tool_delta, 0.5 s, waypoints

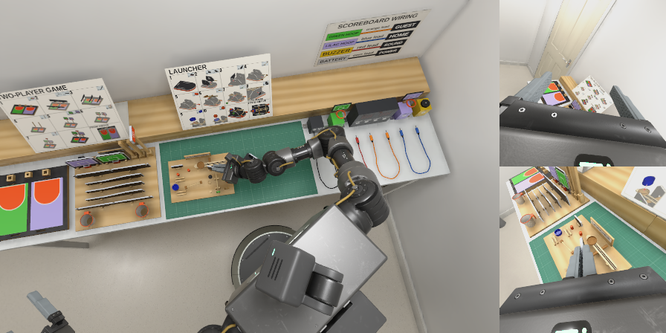R -146 1240 354, -79 57 22, 27 0 96, 4. L -512 751 -133, -78 7 62, 56 -35 75, 110. Base. Camera 1385, 0 96 28, 100 0 0

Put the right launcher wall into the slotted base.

R410543424472500519496 L500500500500500500500 B500500500
